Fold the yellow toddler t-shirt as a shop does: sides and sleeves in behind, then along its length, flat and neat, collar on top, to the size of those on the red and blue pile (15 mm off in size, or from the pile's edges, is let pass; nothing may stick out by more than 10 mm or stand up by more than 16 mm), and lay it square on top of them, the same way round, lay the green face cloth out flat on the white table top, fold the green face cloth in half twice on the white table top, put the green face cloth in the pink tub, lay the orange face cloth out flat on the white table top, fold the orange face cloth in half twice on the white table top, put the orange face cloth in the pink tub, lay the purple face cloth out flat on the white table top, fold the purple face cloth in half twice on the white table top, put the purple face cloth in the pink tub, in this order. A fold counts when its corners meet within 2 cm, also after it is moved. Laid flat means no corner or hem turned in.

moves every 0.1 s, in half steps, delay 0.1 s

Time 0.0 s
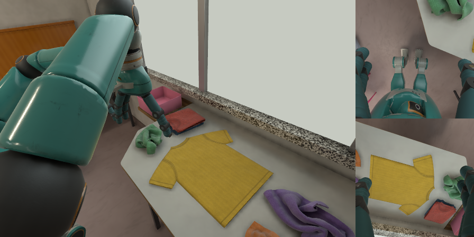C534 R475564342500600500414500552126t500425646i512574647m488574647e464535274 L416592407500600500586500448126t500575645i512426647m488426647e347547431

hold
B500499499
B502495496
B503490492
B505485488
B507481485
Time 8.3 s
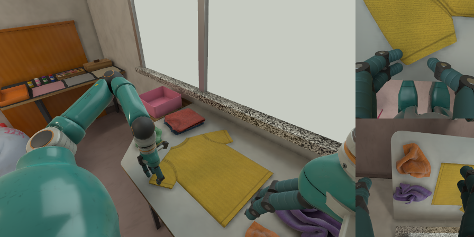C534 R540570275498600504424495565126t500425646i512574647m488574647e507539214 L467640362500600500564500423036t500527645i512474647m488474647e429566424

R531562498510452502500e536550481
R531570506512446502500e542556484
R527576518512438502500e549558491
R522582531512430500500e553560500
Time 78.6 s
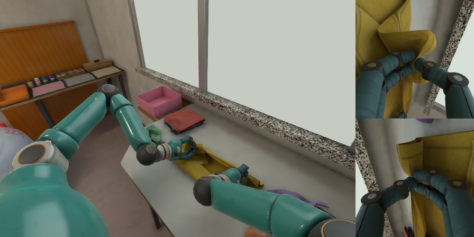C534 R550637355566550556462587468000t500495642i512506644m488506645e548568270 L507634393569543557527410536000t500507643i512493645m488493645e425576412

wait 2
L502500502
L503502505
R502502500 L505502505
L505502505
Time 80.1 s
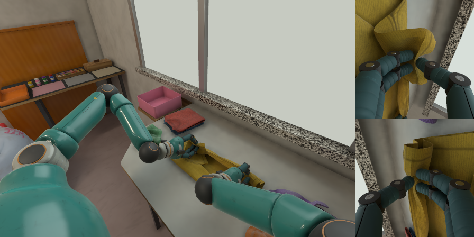C534 R551637356566550556462587468006t500488644i512511646m488511645e548568270 L508633395569543558527410536006t500512644i512488646m488488646e424576413

R500494500t500493501i500507501m500508501 L502494500t500508500i500493500m500493500
R500494500m500504500e495490503 L500496500t500504500
R495494497498500502500t500497500i500505500m500504500 L495496495497500504500t500504500i500496500m500496500
R487494491495500505500t500497500m500503500 L486494489494500509500t500503500i500496500m500496500e492480500
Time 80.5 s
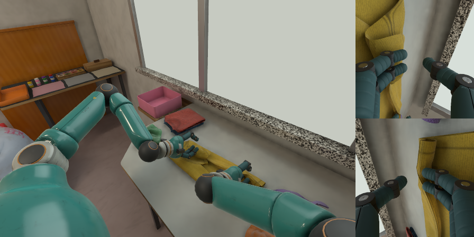C534 R551636356566550556461587468023t500479646i512519647m488519647e547567270 L508632395569544558527411536023t500521645i512481646m488481647e424575413

R483494484495500507500t500497500i500503500m500503500 L479494484492500511500e490478500
R477494481495500507500t500497500i500503500m500503500 L474496478492500511500t500503500i500497500m500497500e492482498
R475492481495500507500 L472496478492500509500e492484498
R477492481492500509500t500498500i500502500m500502500 L474494478492500511500i500498500m500498500
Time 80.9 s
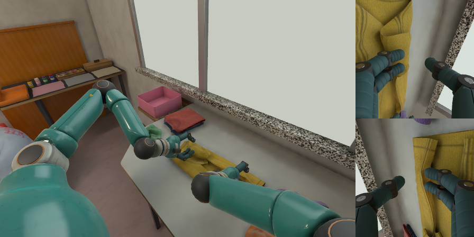C534 R547634352564556554457583464030t500476646i512523647m488523647e547564268 L503631391566552555533415541030t500524645i512477646m488477647e422572412

R481490484489500512500 L479492484489500514500
R482488486487500516500i500501500m500501500 L482490486488502518500t500501500
R484486489487500516500m500501500 L482488486486502520500
R486484489486500518500t500499500i500501500m500501500 L484484487486502520500t500501500i500499500m500499500
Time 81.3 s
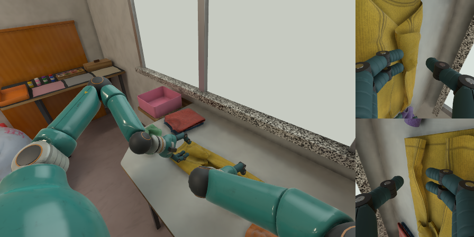C534 R543632349558566548450575458033t500475646i512524647m488524647e546560265 L498629387560563549543423547033t500526645i512476647m488476647e419568412

R486482489486500518500e493472482 L486484487486502520500
R487480491486500518500i500501500m500501500e491470486 L488482489486500520500t500501500m500499500
R487478491486500518500 L488482489486500520500
R489478492486498518500t500499500i500501500m500501500 L488480489486502520500i500499500m500499500
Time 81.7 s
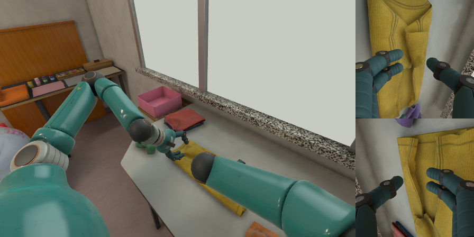C534 R540629346549577541441563451034t500474646i512525647m488525647e544554262 L495626384550576541553436555034t500526646i512475647m488475647e416562411

R491476492486498518500 L490478490486502520500
R491478492487500516500 L491478492488500518500e493478495
R495484497492500509500 L495486497492500511500e497484493
R498494500
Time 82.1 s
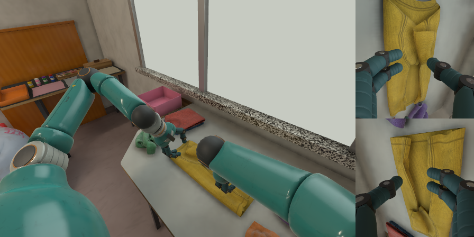C534 R538624344539586533434551445036t500473646i512526647m488526647e543551259 L493621382540586533561449560035t500527646i512474647m488474647e414558410

L500502500
hold
hold
hold
R507500504495494503500 L510500490497498504500
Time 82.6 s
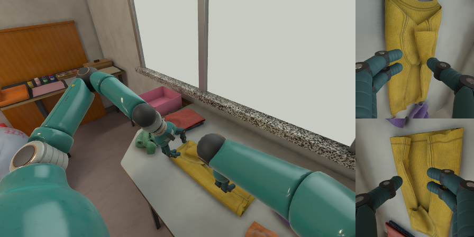C534 R537624344539586533434551444036t500473646i512526647m488526647e543550259 L493621382539586532562450560035t500527646i512474647m488474647e414557410

R516500509491488504500t500501500m500499500 L520502480493494505500i500501500m500501500
R524500511489486506500 L528502471491492506500
R524500513487482506500i500499500 L529504467490492508500t500499500
R526500515486480507500 L534504464490490508500
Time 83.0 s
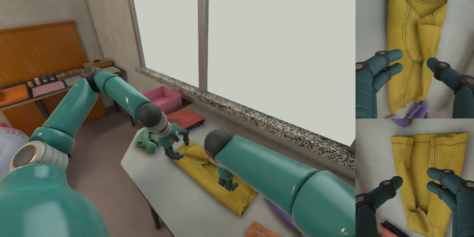C534 R540624346534589530437545437035t500474646i512526647m488525647e544551260 L496622378535589529561454565035t500527646i512475647m488475647e420557408

R526500515484478507500t500501500m500499500 L536504460488490508500m500501500
R528502514482476507500i500499500 L539506459486490509500i500501500e554498472
R530502514482476507500t500502499i500498499 L541506457486488509500t500499500
R530504514482474509500t500501500i500499500m500499500e498510530 L543506456486488509500
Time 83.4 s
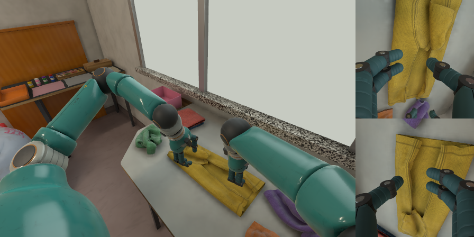C534 R546624349525594523446533422033t500474646i512525647m488525647e544554263 L504623370527593524559465573034t500526646i512475647m488475647e432557403

R530502514480472508500 L544508454486488509500m500501500
R528504514484470507500 L544510454486486509500t500499500i500501500
R526506513489468506500i500499500m500499500 L546510452486484509500
R526506511491468504500 L546510452488482508500
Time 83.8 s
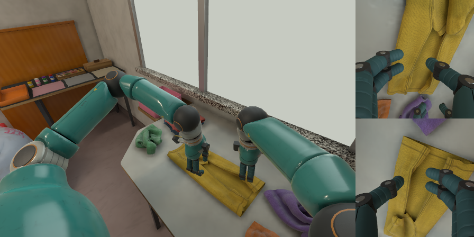C534 R552625352515598513462518409032t500475646i512524647m488524647e544557269 L514625360518597516553477582032t500525645i512476646m488476647e445559396

R525508509491468504500 L544510454490480508500
R523508509493468505500 L543510456490480508500
R521508508493468505500t500501500 L543512458491480506500
R521508508491470504500 L538512461491482506500
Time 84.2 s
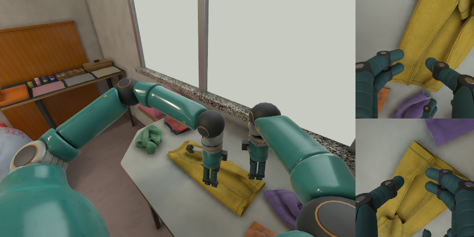C534 R557627354508599509484510402031t500475646i512523647m488523647e544562274 L524627349509599509541488590031t500524645i512476646m488476647e457562386

R517510507491472504500 L536512462493482507500
R515510507493474505500 L536512464493484505500t500499500i500501500m500501500
R513508505495476503500 L533512468493486505500
R511506504495480503500 L528510473493486505500
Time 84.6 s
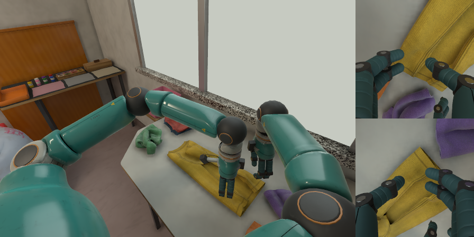C534 R561629355502600503505503400030t500476646i512523647m488523647e543566280 L532630341503600504529495596030t500524645i512477646m488477647e466567376

R510506502495484503500 L523508478495488503500
L513504486498494502500
R502502500
hold
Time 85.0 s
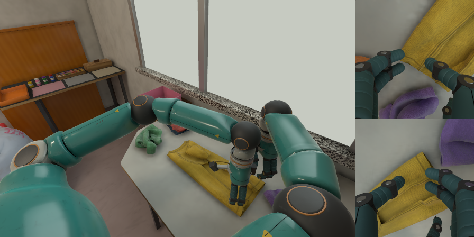C534 R563630356500600500517500401030t500476646i512523647m488523647e542568283 L537631336500600500521500598029t500523645i512477646m488477647e470570369

R500500500500500500500
hold
hold
R500500498 B500500501
R501500496 L500500498 B501499502
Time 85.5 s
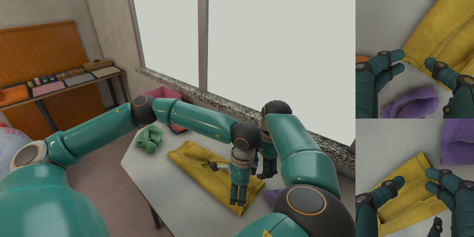C534 R563630356500600500517500401030t500476646i512523647m488523647e542568283 L537631336500600500522500598029t500523645i512477646m488477647e470570369

R503500495 L501500494500502500500 B501498504
R504500491500502500500 L502500492 B501498505
R502500488500504500500 L500500490500504500500 B501498506
R501498486 L498500487 B502497508
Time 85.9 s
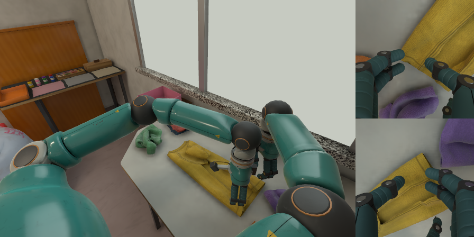C534 R563630355500600500517500401030t500476646i512523647m488523647e544568283 L537631336500600500521500598029t500523645i512477646m488477647e470570369

R502500482500504500500 L500500488500504500500 B502496510
R504500480500506500500 L501500486500504500500 B502496511
R504500478 L499500484500504500500 B503495512
R502500478500504500500 L498500481500506500500 B503495513
